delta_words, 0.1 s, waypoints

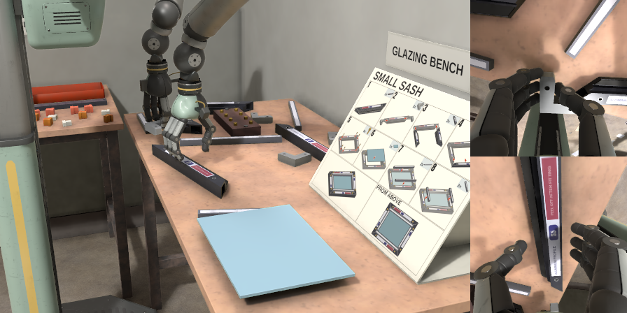R -118 483 1339, -2 100 -1, -83 -2 -55, 67, tips 0 -43 145, 23 41 147, 0 41 147, -23 42 147. L -222 478 1557, 0 100 1, 53 1 -85, 16, tips 0 15 145, 23 -17 146, 0 -18 147, -23 -17 147. Base. Camera 548, 0 35 94, 100 1 0

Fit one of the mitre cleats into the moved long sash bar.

R right 1 down 8 cw 1 open 1t500499500i500500500m500500500r500500500 L left 3 down 6 near 2 close 15t500479490i500513495m500514495r500513495 B499500500
